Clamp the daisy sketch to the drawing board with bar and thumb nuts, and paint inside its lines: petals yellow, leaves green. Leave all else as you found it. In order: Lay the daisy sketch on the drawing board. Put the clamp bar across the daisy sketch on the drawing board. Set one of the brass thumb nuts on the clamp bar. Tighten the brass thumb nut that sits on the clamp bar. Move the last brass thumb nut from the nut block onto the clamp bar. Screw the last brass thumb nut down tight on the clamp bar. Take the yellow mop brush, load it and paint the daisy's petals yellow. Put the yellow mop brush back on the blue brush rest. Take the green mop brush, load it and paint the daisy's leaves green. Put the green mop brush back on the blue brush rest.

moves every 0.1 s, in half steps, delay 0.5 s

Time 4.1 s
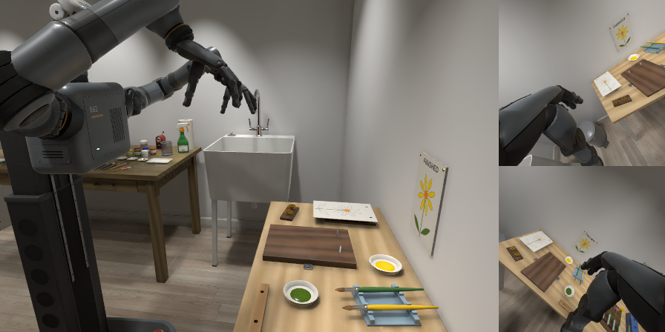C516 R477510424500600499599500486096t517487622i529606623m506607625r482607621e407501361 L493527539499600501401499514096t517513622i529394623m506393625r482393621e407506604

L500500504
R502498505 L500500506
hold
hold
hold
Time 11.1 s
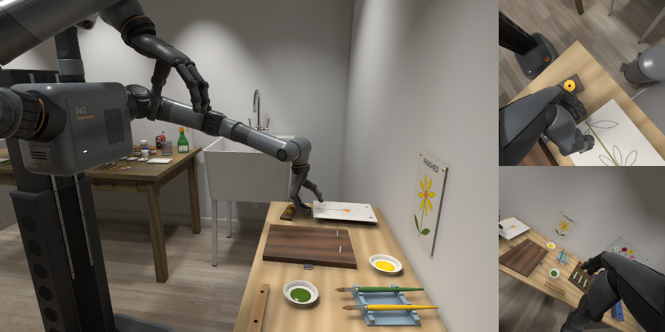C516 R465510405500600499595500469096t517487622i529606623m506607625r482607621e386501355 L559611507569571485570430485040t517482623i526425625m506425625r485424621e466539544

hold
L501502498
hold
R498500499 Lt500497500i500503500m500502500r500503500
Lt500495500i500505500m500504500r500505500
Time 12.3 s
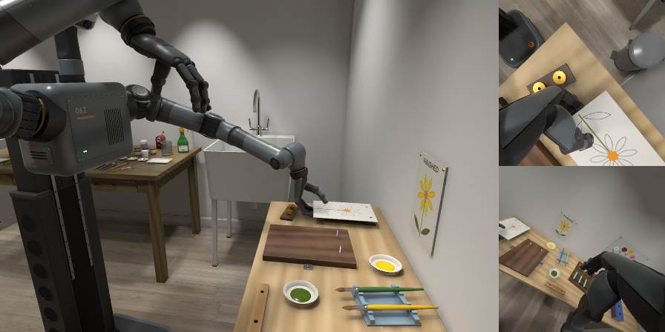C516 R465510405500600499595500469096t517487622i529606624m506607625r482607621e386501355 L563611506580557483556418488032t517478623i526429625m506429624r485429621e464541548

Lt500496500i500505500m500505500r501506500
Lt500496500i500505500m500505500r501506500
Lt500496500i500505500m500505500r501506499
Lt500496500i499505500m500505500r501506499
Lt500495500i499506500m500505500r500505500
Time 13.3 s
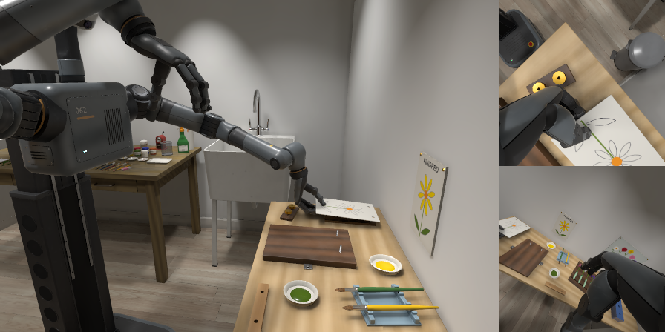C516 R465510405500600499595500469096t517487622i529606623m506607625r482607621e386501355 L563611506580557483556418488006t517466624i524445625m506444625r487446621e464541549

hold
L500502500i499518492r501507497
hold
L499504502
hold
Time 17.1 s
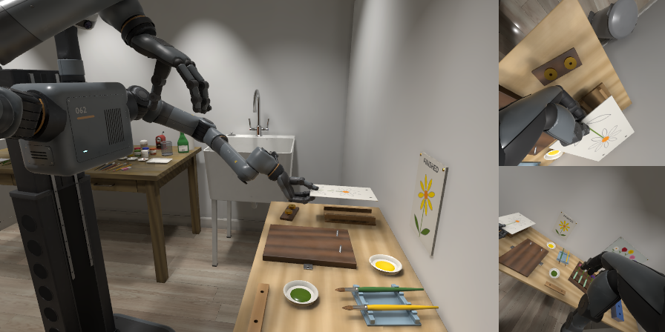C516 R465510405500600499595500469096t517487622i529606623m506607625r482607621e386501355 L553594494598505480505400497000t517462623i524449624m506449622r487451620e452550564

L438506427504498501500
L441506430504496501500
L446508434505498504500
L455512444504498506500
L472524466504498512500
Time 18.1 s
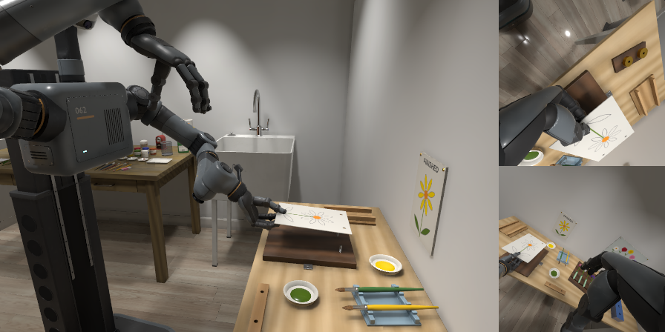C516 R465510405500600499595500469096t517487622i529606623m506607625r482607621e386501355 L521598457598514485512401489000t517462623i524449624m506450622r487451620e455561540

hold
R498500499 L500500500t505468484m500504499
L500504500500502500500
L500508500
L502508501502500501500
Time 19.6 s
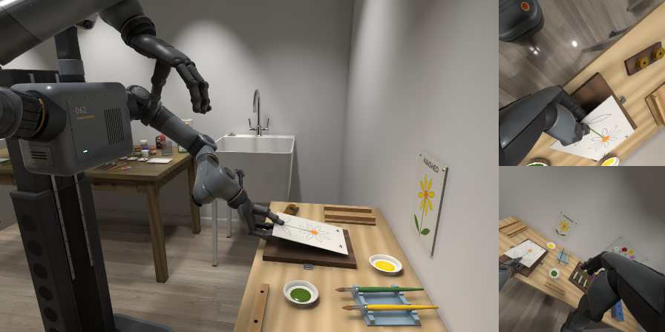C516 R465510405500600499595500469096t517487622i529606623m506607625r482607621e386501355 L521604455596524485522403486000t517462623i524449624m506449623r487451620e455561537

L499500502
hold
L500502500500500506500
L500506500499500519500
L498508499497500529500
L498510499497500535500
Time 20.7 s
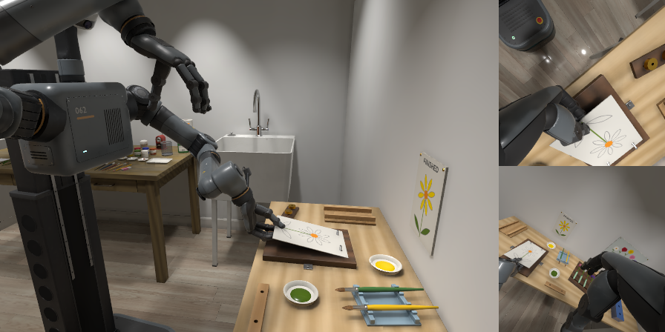C516 R465510405500600499595500469096t517487622i529606623m506607625r482607621e386501355 L521607455589542485540409487000t517462623i524449624m506449623r487450620e456560536

L500502500
hold
Lt503483494i499510496m500504498r500504498
Lt500501500i500501500m500501500r500501500
Li500499500m500499500r500499500
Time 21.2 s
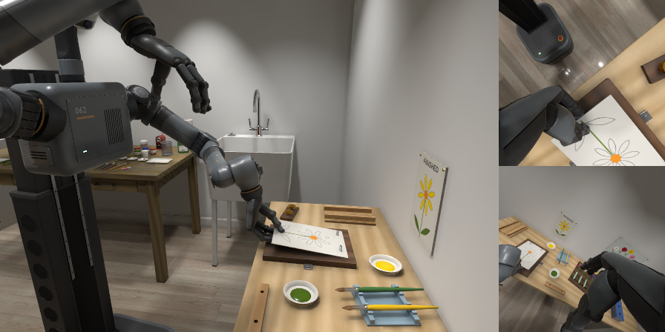C516 R465510405500600499595500469096t517487622i529606624m506607625r482607621e386501355 L521609455580558484557419489000t517462623i524448624m506448624r487447621e458558534

Lt500501500i500499500m500498500r500498500
Lt500501499i500499499m500497499r500497500
L500500500t500502500i500498500m500497500r500497500
Lt500505500i501491500m500494500r499493499
Li501492500m500493501
Lt500502501i500495500m500492502
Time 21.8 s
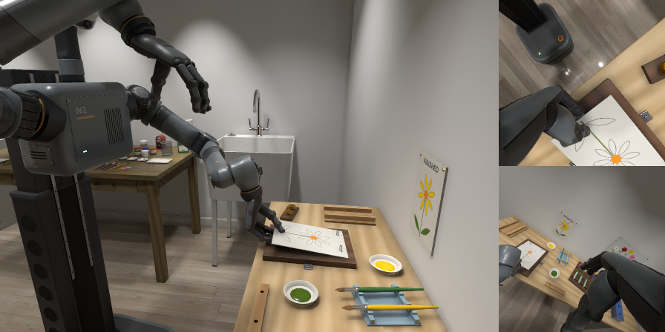C516 R465510405500600499595500469096t517487622i529606623m506607625r482607621e386501355 L521609455580558485557419489001t516464623i524447625m506447624r487446622e458558534

Lm500492502r500499500
Lm500491502
Lm500491503
Lm500490503
hold
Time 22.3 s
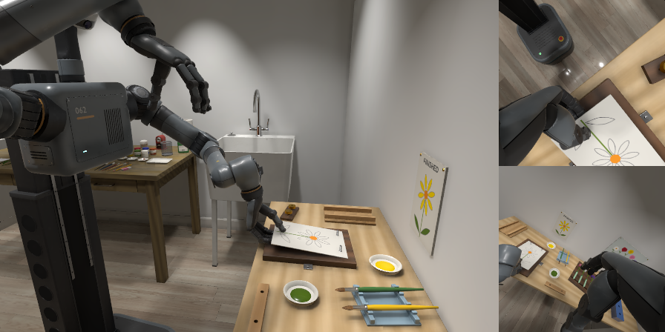C516 R465510405500600499595500469096t517487622i529606623m506607625r482607621e386501355 L521609455580559484558419489012t516469623i525439625m506443623r486438621e458558533

Lm500490503
hold
Lm500489504
hold
L493508502
L486508503m500489503e492512503
L479510505
L476510506
L476510508m500488503
L476512508
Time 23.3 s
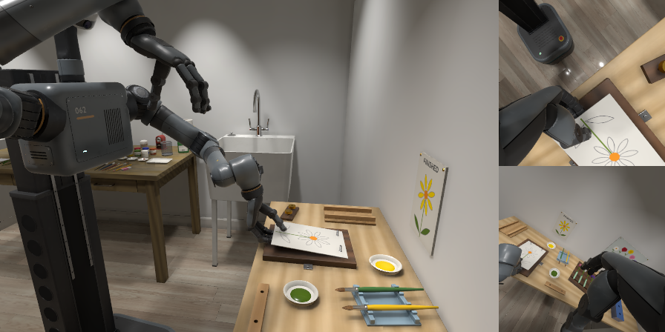C516 R465510405500600499595500469096t517487622i529606623m506607625r482607621e386501355 L521609455580558484557419490013t516469624i525438625m506440624r486438621e458558533

L474514507
L476512508m500489502
L478504507m500491502
L481490505
L483464504m500503500
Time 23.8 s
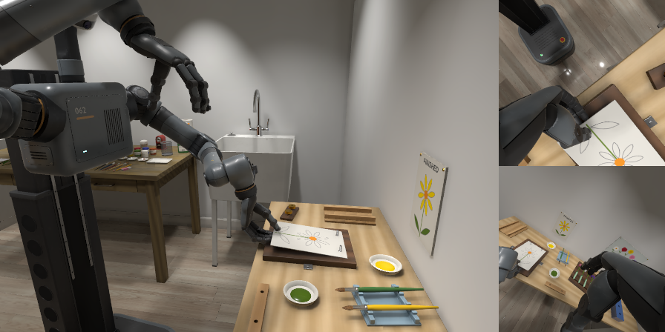C516 R465510405500600499595500469096t517487622i529606623m506607625r482607621e386501355 L516609456580558484557419490013t516469624i525438625m506440624r486438621e456560536

R500498500 L486436503m500508498
L489418502m500509498
L487414499
L489424500
L493444502
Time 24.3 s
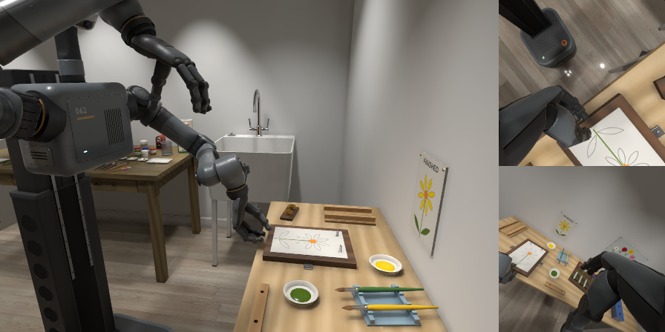C516 R465510405500600499595500469096t517487622i529606623m506607625r482607621e386501355 L509607458579559484558419489018t516469624i525438625m506429627r486438621e455562540

L496466500
hold
L500498500
hold
hold
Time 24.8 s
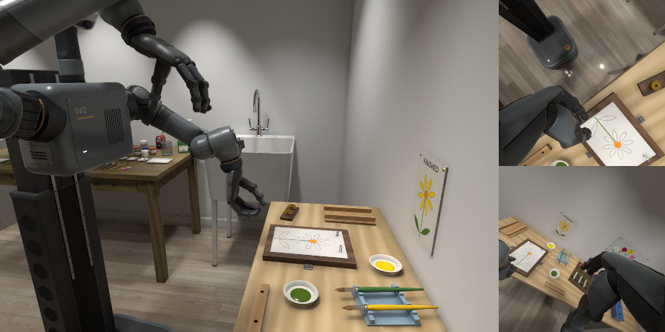C516 R465509405500600499595500469096t517487622i529606623m506607625r482607621e386501355 L506586458580559484558419489014t516469624i525438625m506438625r486438621e458556540

hold
Rr501492501
Rr503463497
Rr505438472
Rr504447451
Rr501473456
Rr500494476
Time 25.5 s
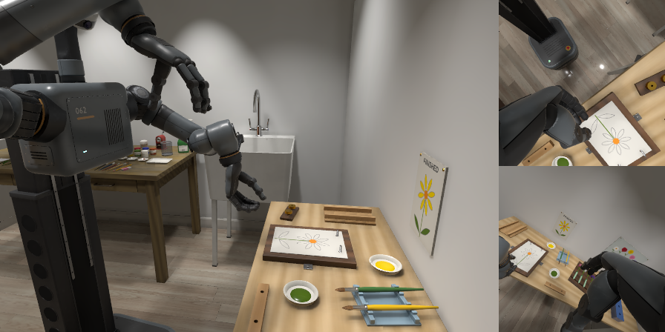C516 R465509405500600499595500469096t517487622i529606623m506607625r482607621e386501355 L506584458580559485558419489014t516469624i525438625m506438625r486438621e459556540

Rr500498492
Rr500500495
Rr500501496 L499498508497494503500
L498496521493484506500
L500496532490476509500e486516514
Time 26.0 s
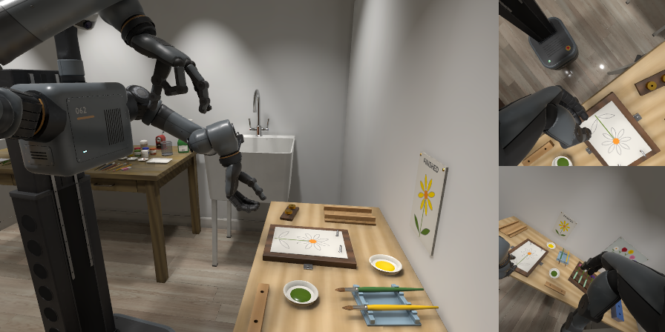C516 R465509405500600499595500469096t517487622i529606623m506607625r487540574e386501355 L506584458580559485558419489014t516469624i525438625m506438625r486438621e459556540

L501494537488470510500
L500494539485468511500
L500494539487468512500
L500496539487470512500
L500496539485470511500
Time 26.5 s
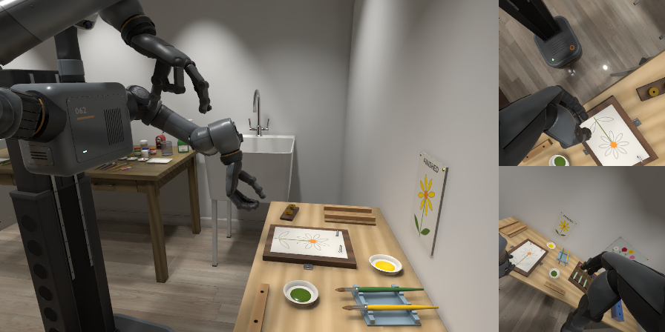C516 R465510405500600499595500469096t517487622i529606623m506607625r487540567e386501355 L506584461579561489561421497014t516469624i525438625m506438625r486438621e458556541

L500496539486470510500e490496531
L500496539488468510500e493490534
L502496539487468512500
L502496539487470512500
L502496539487470512500
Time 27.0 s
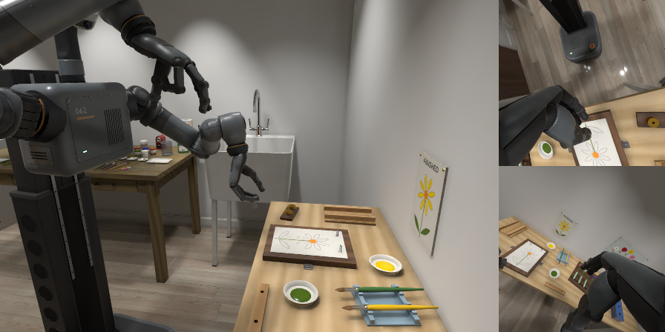C516 R465510405500600499595500469096t517487622i529606624m506607625r487540567e386501355 L506583472573569503566429526014t516469624i525438625m506438625r486438621e453561546

L500498539485470511500
L500498539485470511500
L502498539487468512500
L502500539487468512500
L501500541488470510500
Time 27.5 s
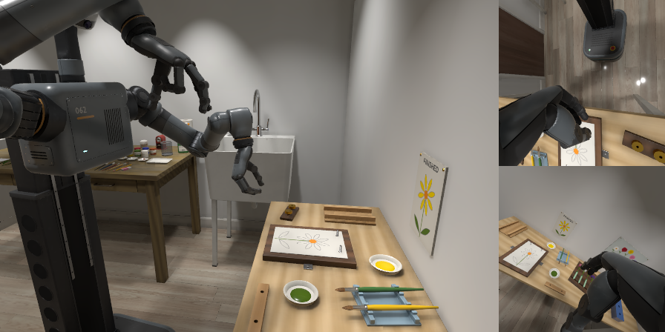C516 R465510405500600499595500469096t517487622i529606623m506607625r487540567e386501355 L506582485561578514560443556014t516469624i525438625m506438625r486438621e449562555

L501500541488470510500
L501500541487470512500
L502500539485468511500
L502500539485468511500
L501500541487470512500
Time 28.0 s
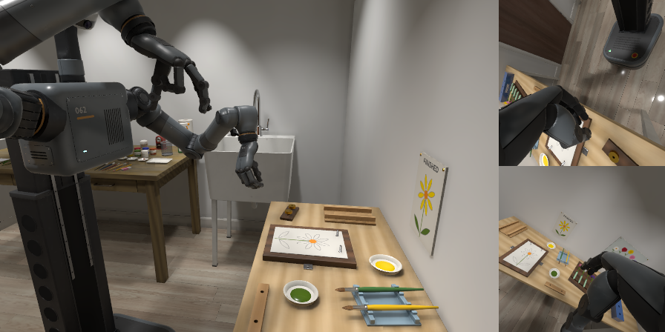C516 R465510405500600499595500469096t517487622i529606623m506607625r487540567e386501355 L506582494548585519547456577014t516469624i525438625m506438625r486438621e444565559

L501502541487470512500e476516506
L501504541487470512500e475516503
L501504541487470512500e474514505
L503502542488468510500
L501502541488470510500
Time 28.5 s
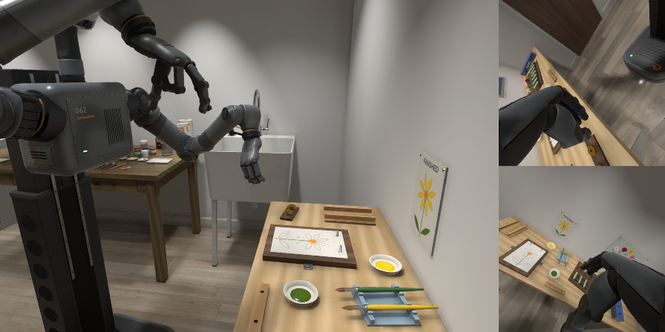C516 R465509405500600499595500469096t517487622i529606623m506607625r487540567e386501355 L506582507531593519523473594014t516469624i525438625m506438625r486438621e436568564

L501504541487470512500
L501504541487470512500
L501504541487468512500
L501506543485468511500
L500506539488472510500
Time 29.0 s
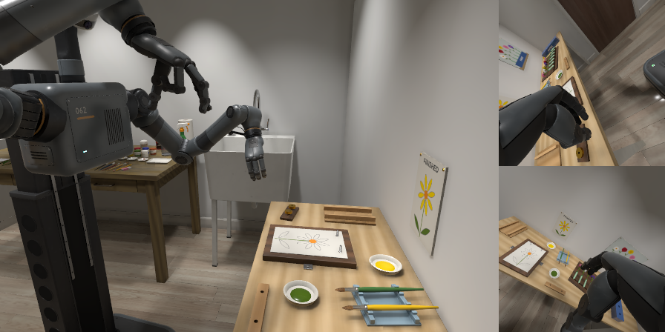C516 R465509405500600499595500469096t517487622i529606623m506607625r487540567e386501355 L506583518516598513497487599014t516469624i525438625m506438625r486438621e429572565

L500506534490476509500
L501502524493484506500
L500502511497492503500
hold
hold
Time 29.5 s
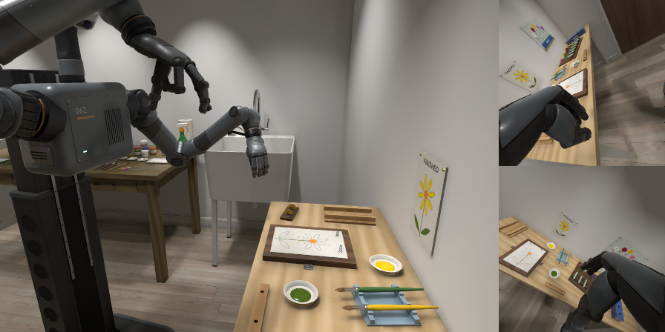C516 R465509405500600499595500469096t517487622i529606623m506607625r487540567e386501355 L505585529503600503469498595014t516469624i525438625m506438625r486438621e423575566

hold
hold
hold
R499502502502500501500
R498506510506500500500
R498510521515500501500
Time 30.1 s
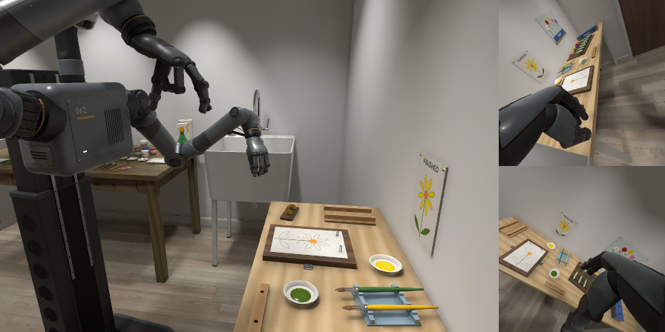C516 R465509405500600499595500469096t517487622i529606623m506607625r487540567e386501355 L505585532500600500461500592014t516469624i525438625m506438625r486438621e421575566

R497514531522500504500e497508497
R495516541530500505500e494504498
R493518553540502509500e495512496
R491516563549504512500e495514496 L500500500
R489512569556508515500e493518495
R486504572563512520500e491520495
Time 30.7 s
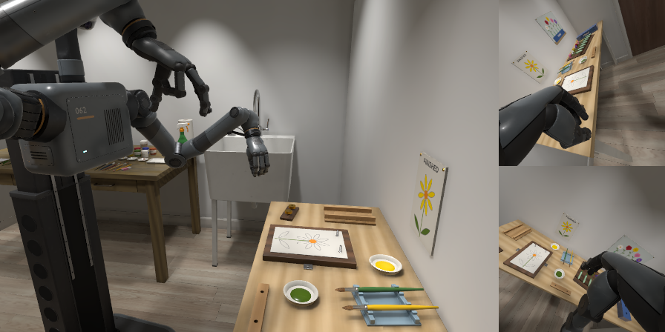C516 R465511409499600507595503469096t517487622i529606623m506607625r487540567e387502355 L505585532500600500462500592014t516469624i525438625m506438625r486438621e421575566

R484494575571516527500e493522495
R487480574579520534500e490522494
R492468565585526541500e489526496
R501454554590532551500e489528496
R514446537592536561500e487528495
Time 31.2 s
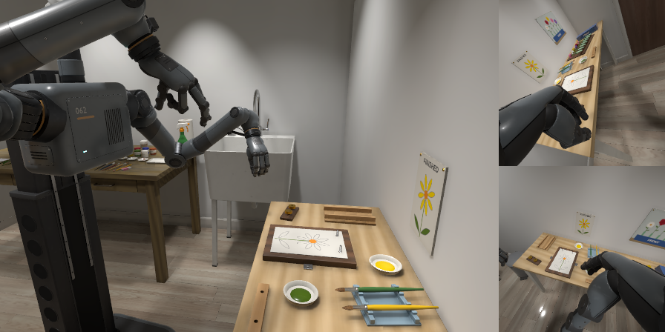C516 R462515428490583554591530472096t517487622i529606623m506607625r487540567e385506354 L506585532500600500462500592014t516469624i525438625m506438625r486438621e421575566

R530442516595540571500e485528494
R549444491598544580500e487532495
R567456466599546589500e484532496
R589470442598548591500e485536499
R614478426599552583500e503540503 Le500500496
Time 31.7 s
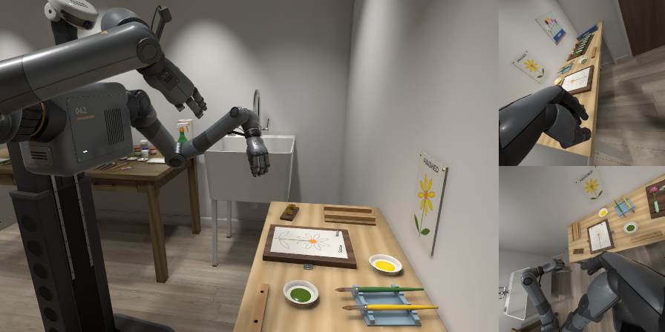C516 R461502447491513599562579496096t517487622i529606623m506607625r487540567e383512353 L506585532500600500462500592014t516469624i525438625m506438625r486438621e421575566

R627492414595556575500e514548508
R625518402595554575500
R617540395597552576500 L501498503
R600572395598550574500
R584598397599550572500
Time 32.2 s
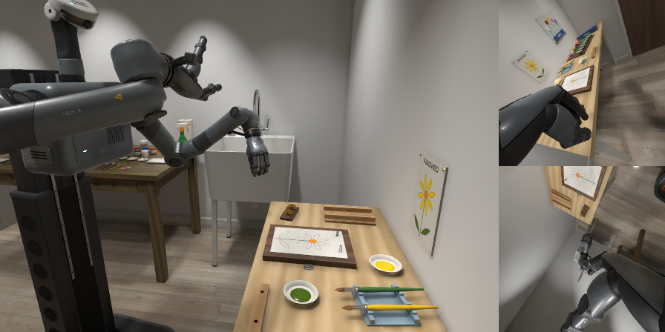C516 R484488435553444564506577563096t517487622i529606623m506607625r487540567e381521352 L505585532500600500462500592014t516469624i525438625m506438625r486438621e421575566

R564618405598548569500e516552519 L499500497
R547636417594548568500e514544518 L501500498
R529644434589548564500e514544520
R512644451582548559500e512546524
R496644466577548557500e510540523
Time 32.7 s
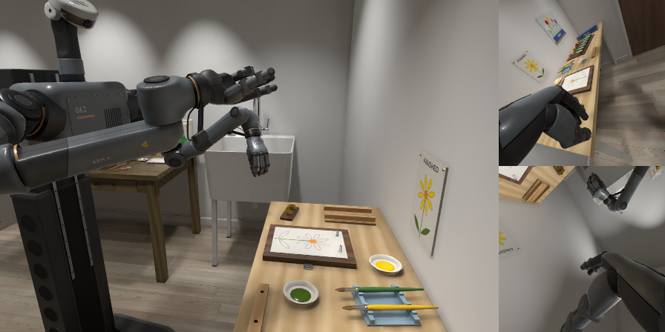C516 R515504404597481483517502598096t517487622i529606623m506607625r487540567e386535356 L505585532500600500462500592014t516469624i525438625m506438625r486438621e421575566

R483642476572546553500e507536522
R475636482565546548500e505536521
R468624490556544545500e503532520
R464610499548542542500e504528519
R462592505541538537500e504524517
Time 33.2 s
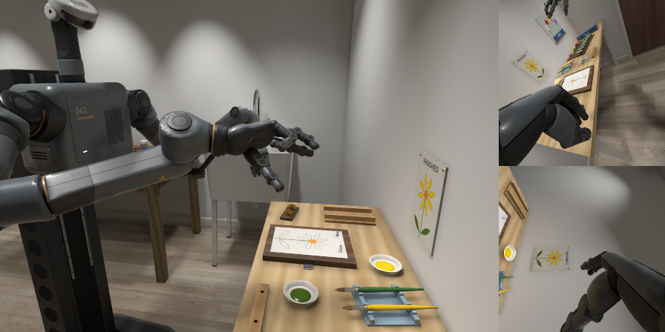C516 R521546387569561461570457557096t517487622i529606623m506607625r487540567e390547362 L506585532500600500462500592014t516469624i525438625m506438625r486438621e422575566

R465576508535534533500e502520516
R469560508524526526500
R474546507518520520500
R480532507514516514500
R490518505507508509500
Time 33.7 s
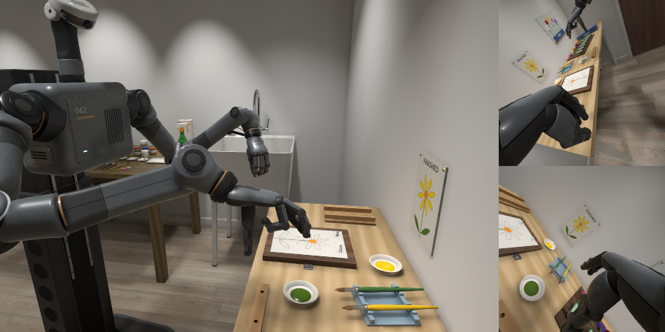C516 R512577385528594482596473506096t517487622i529606623m506607625r487540567e390554367 L506585532500600500462500592014t516469624i525438625m506438625r486438621e422575566

R496508500502502505500
hold
R500498500
hold
hold
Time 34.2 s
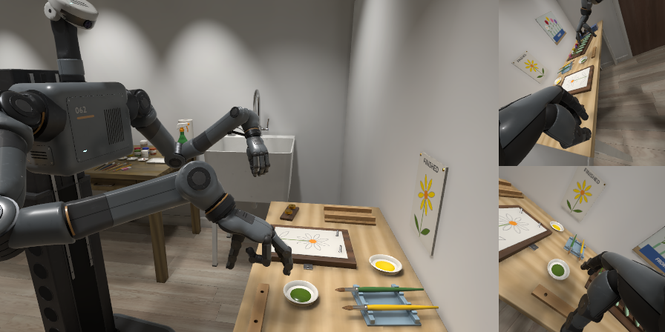C516 R504592388506600499598494481096t517487622i529606623m506607625r487540567e390559370 L506585532500600500462500592014t516469624i525438625m506438625r486438621e421575566

hold
Rt500504501i500496501m500496500
Rt500510502i499491501m500490500
Rt500510501i499489501m500488500
Rt500511501i499488500m500488500
Rt500512500i499489500m500488500
Rt500511500i499489500m500488500
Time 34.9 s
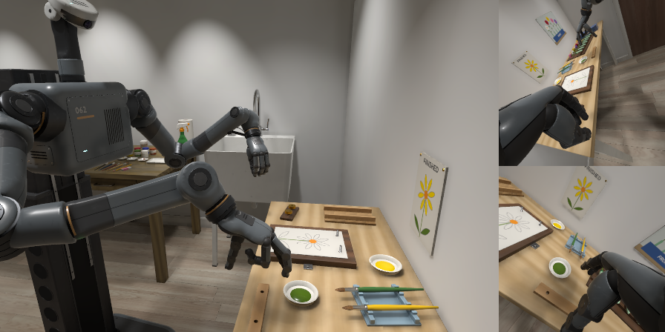C516 R504592388505600499598495481096t517487622i529606624m506607625r487540567e391559370 L506585532500600500462500592014t516469624i525438625m506438625r486438621e421575566

Rt500511500i499488500m500488500
Rt500512500i499489500m500488500
Rt500502500i500499500m500499500
Rt500512499i500495500m500495499r500500498
Rt500501500i500498500m500497500r500500499
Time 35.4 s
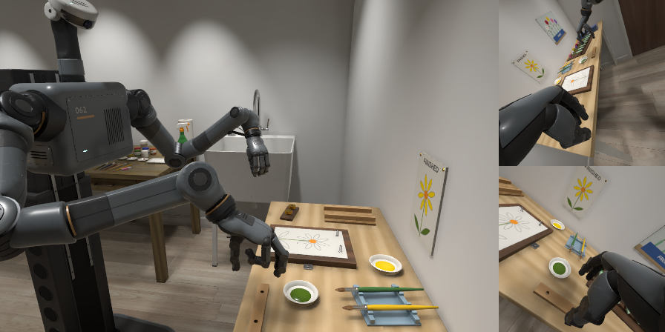C516 R504592388505600499598495482067t517504624i527588625m506589625r487540567e391559370 L506585532500600500462500592014t516469624i525438625m506438625r486438621e421575566

Rt500503500i500497500
Rt500509499i500494499m500495499
Rt500501500i500499500m500500501r500500501
Ri500501500m500501500
hold
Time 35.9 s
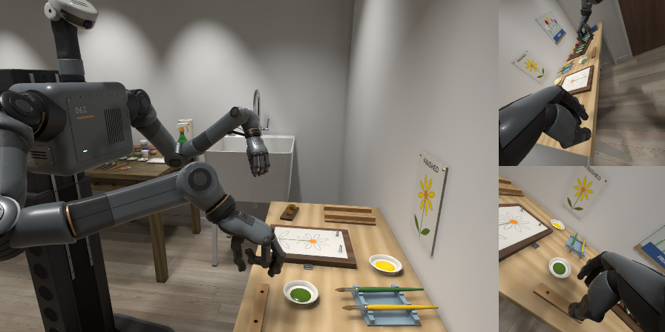C516 R504592388505600499598495482040t517519624i526576625m506576624r487540566e391559370 L506585532500600500462500592014t516469624i525438625m506438625r486438621e421575566

hold
Rt500499500
hold
R500508500
R501526498
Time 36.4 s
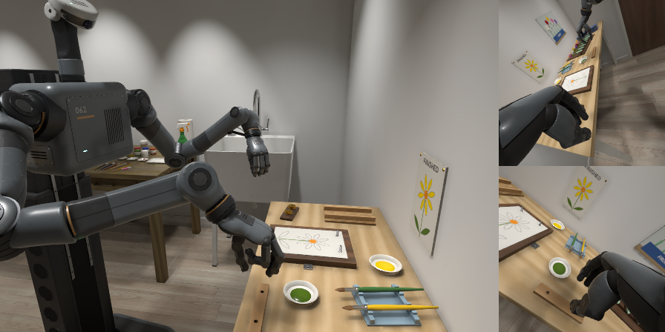C516 R504592388505600499598495482039t517519624i526575625m506575624r487540567e391559370 L506585532500600500462500592014t516469624i525438625m506438625r486438621e421575566

R501546498
R503556499
R503558497
R503556497
R503550499
R500540500
R500530500
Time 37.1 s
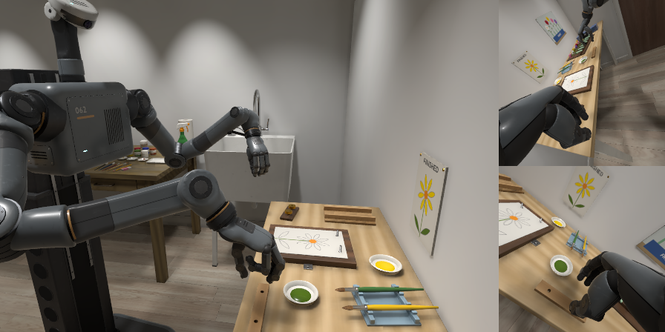C516 R504599387505600499598495481040t517519624i526575625m506575624r487540567e390561372 L506585532500600500462500592014t516469624i525438625m506438625r486438621e421575566

R500526500
R500522500
hold
R498506499500498500500
Rt500502500i500498500m500499500
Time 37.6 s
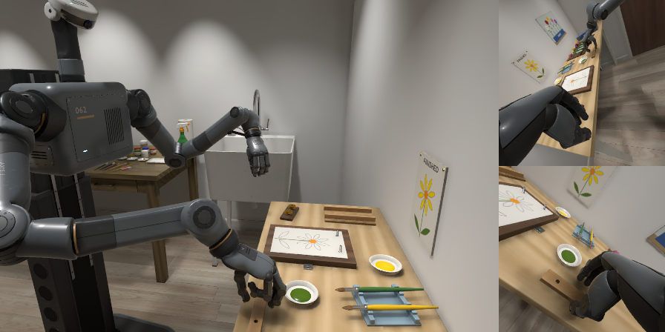C516 R504612387505600499598495482040t517519624i526575625m506575624r487540567e390565375 L506585532500600500462500592014t516469624i525438625m506438625r486438621e421575566

Rt500505500i500495500m500495500
hold
Ri500495500m500495500
Rt500505500i500495500m500495500
R502506501t500505500i500495500m500495500 L500500500
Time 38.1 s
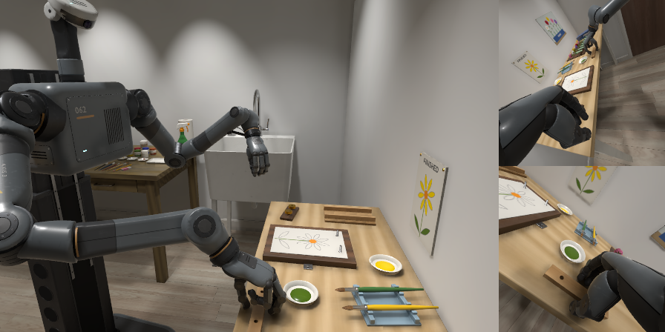C516 R505615387505600499598495482040t517519623i526575625m506575624r487540567e390565376 L505585532500600500462500592014t516469624i525438625m506438625r486438621e421575566

Rt500506500i499495500m500495500
Rt500506500i499495500m500495500
Rt500507500i499495500m500495500
Rt500503499i499494500m500495500
Rt501509498i500497499m500498499
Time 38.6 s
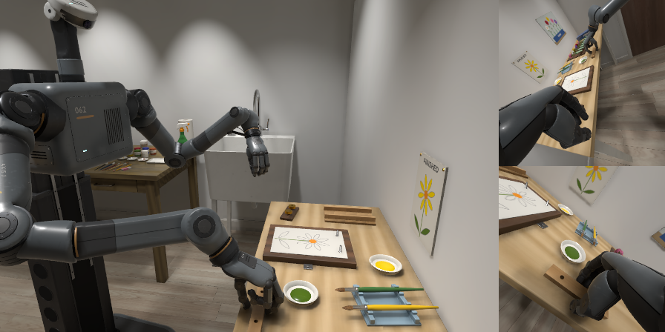C516 R504615387505600499598495483030t517521624i525567625m506568624r487540567e390565376 L505585532500600500462500592014t516469624i525438625m506438625r486438621e421575566

Rt502517496i500495498m500496498r500500497
Rt503525493i499492496m500493496
R501498498r500500497
R501488498i499490497m500491496r500500497e499492491
R498472499r500500497 L503500499
